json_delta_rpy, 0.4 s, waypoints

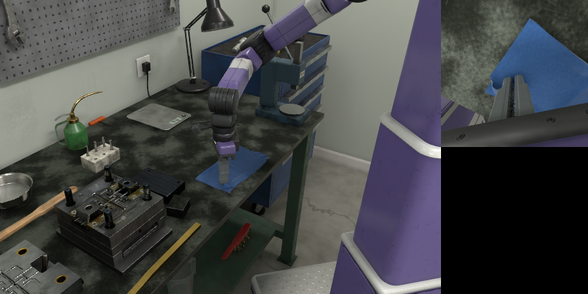R 185 435 21, -3 -1 -100, 100 0 -3, 5. Camera -808 672 734, 84 -19 -51, -22 -98 1

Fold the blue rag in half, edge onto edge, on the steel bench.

{"arm": {"position": {"x": 0.0, "y": -0.7, "z": -7.3}, "rotation": {"roll": 0.2, "pitch": 0.0, "yaw": 0.2}, "grip": 0.02}}
